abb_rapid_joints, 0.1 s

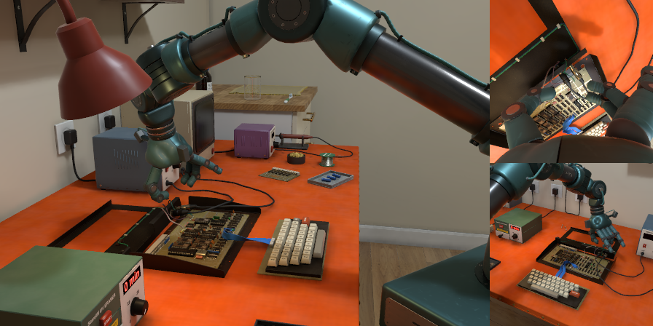R joints -36 55 68 30 56 86, 654 316 69, 13 -25 -96, 22 -94 28, 48, tips 0 -34 128, 35 102 129, 12 32 131, -12 32 131, -35 102 129. Camera -307 740 429, 81 -51 -27, -53 -85 0
MoveAbsJ [-35.6,54.6,67.5,30.5,56.2,86.0], vmax, fine, tool0;
g_MoveTo 47.8;
Set_thumb [0.0,-34.2,128.2];
Set_index [34.5,102.2,128.9];
Set_middle [11.5,31.7,130.8];
Set_ring [-11.5,31.9,130.6];
Set_little [-34.5,102.4,129.1];

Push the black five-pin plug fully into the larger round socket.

MoveAbsJ [-35.3,55.1,66.6,30.0,57.2,95.7], vmax, fine, tool0;
g_MoveTo 48.6;
Set_thumb [0.0,-34.5,128.0];
Set_index [34.5,101.9,129.3];
Set_middle [11.5,32.5,130.6];
Set_ring [-11.5,32.0,130.5];
Set_little [-34.5,101.8,129.7];
